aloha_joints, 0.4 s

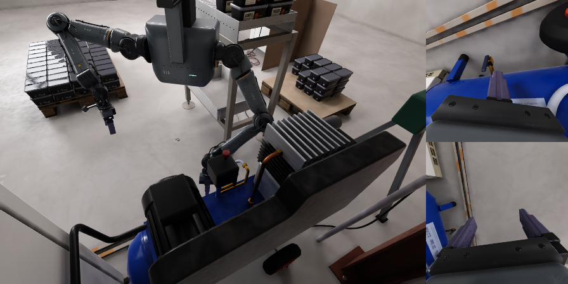R joints 11 104 -47 143 -47 -25 -8, 246 -389 567, 18 0 -98, -70 -70 -13, 94. L joints 27 39 -87 88 -3 -52 96, 391 193 279, 45 5 -89, -12 99 0, 0. Torso joints 100. Base. Camera 992 298 1367, -68 -9 -73, -16 99 3
[0.467, 0.679, -1.518, 1.540, -0.058, -0.915, 1.679, 0.00, 0.196, 1.823, -0.829, 2.501, -0.822, -0.430, -0.131, 1.00, 0.100, 0.000, 0.000, 0.000]

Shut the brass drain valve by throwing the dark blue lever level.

[0.468, 0.682, -1.517, 1.546, -0.061, -0.920, 1.681, 0.01, 0.202, 1.826, -0.828, 2.504, -0.827, -0.427, -0.126, 1.00, 0.092, 0.000, 0.000, 0.000]
